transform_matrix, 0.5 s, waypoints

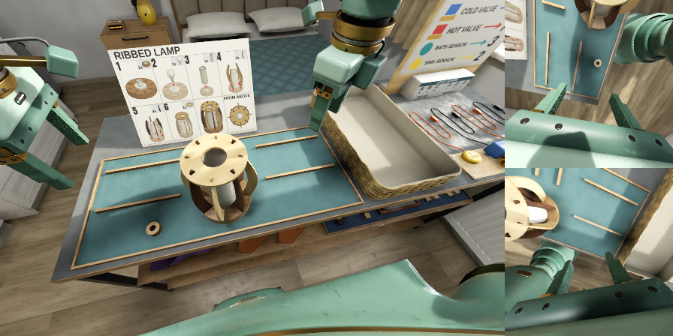R 410 -215 288, 2 0 -100, 56 -83 1, 60. L 409 224 283, 1 0 -100, -100 0 -1, 80. Base. Camera 161 -16 522, 56 -13 -82, -23 -97 0
right matrix: 0.830 0.558 0.016 0.410 0.558 -0.830 -0.005 -0.215 0.010 0.013 -1.000 0.288; gripper: 0.060
left matrix: 0.002 -1.000 0.006 0.409 -1.000 -0.002 -0.001 0.224 0.001 -0.006 -1.000 0.283; gripper: 0.080
base: 0.000 0.000 0.000

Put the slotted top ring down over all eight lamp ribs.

done
